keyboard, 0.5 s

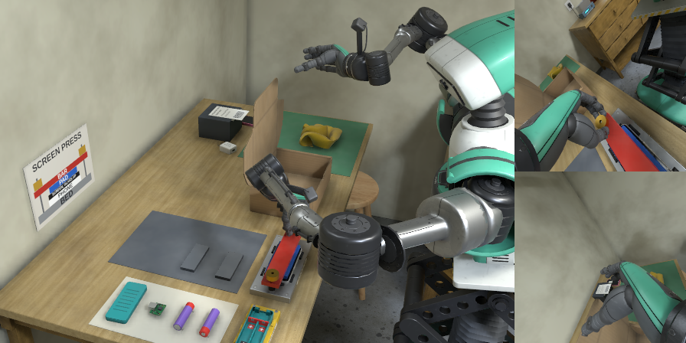R 128 467 1348, -92 30 27, 27 -4 96, 96, tips 15 -12 123, 21 106 124, 4 106 125, -13 107 122, -28 104 102. L 101 770 1047, 0 100 -1, -59 -1 -81, 19, tips 15 -31 123, 24 -64 125, 6 -66 125, -10 -43 56, -22 -42 51. Base. Camera 826, 1 51 86, 100 -2 0

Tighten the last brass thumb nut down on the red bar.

L> a1 f1 s1 i1 e58 x16 thumb 0 3 2 index 0 -1 2 middle 1 -1 0
